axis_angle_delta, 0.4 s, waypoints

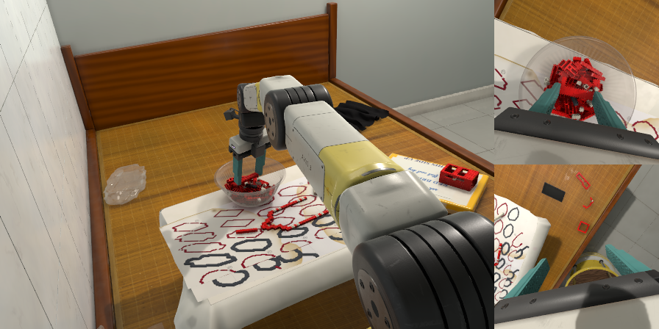R 655 23 616, 0 0 -100, 0 -100 0, 110. L 689 666 338, 12 20 -97, 87 -50 0, 63. Camera -236 168 976, 76 41 -50, 43 -90 -9

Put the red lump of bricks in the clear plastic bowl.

right position: 0.0 0.0 0.0
left position: 0.1 0.0 -0.7; rotation: 0.53 -0.84 -0.08 0.3; gripper: 5.7
